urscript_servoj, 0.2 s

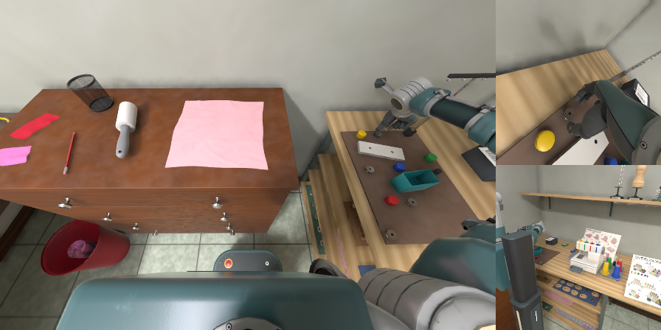R joints 98 65 -119 73 60 -62 87, 587 -548 49, 1 1 -100, 42 -91 0, 47, tips 15 16 125, 24 77 125, 7 78 126, -10 41 66, -21 39 59. Torso joints 637. Base. Head 0 59. Camera 121 -6 542, 52 0 -86, 0 -100 0
servoj([1.7089, 1.1284, -2.0696, 1.2663, 1.0559, -1.0906, 1.5133])
rq_move(131)
set_thumb([0.015, 0.016, 0.125])
set_index([0.024, 0.077, 0.125])
set_middle([0.007, 0.078, 0.126])
set_ring([-0.010, 0.041, 0.066])
set_little([-0.021, 0.039, 0.059])
set_torso([0.637])
set_base([0.000, 0.000, 0.0000])
set_head([-0.0010, 1.0267])

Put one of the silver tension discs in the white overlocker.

servoj([1.6994, 1.1160, -2.0709, 1.2531, 1.0563, -1.1007, 1.5328])
rq_move(136)
set_thumb([0.015, 0.018, 0.125])
set_index([0.024, 0.075, 0.125])
set_middle([0.007, 0.075, 0.126])
set_little([-0.021, 0.039, 0.058])
set_base([0.000, 0.000, 0.0005])
